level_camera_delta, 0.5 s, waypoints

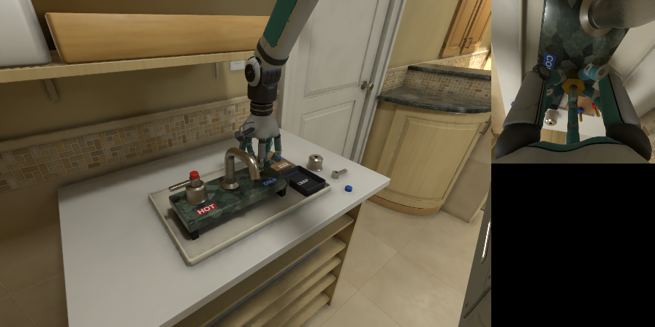R 41 356 617, 0 100 0, -3 0 100, 29, tips 0 -23 146, 24 -7 146, 13 19 146, -13 17 146, -20 -7 146. Base. Camera 469, 0 51 86, 100 0 0

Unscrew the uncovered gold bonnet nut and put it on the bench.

R500499500500377500486t500520488i470507481m485476482r518478482l526510482 B500500500
